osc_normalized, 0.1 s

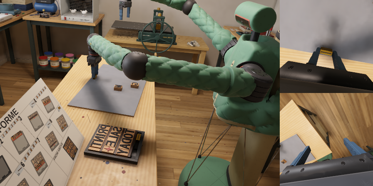R 857 -500 298, 0 0 -100, -22 -98 0, 110. L 912 7 37, 0 1 -100, 1 100 1, 41. Base. Camera 456 1272 652, 11 -87 -48, -98 -17 8

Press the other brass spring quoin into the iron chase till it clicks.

[0.000, 0.000, 0.000, 0.000, 0.000, 0.000, -1.00, 0.000, 0.000, 0.000, 0.000, 0.000, 0.000, 0.49, 0.000, 0.000, 0.000]
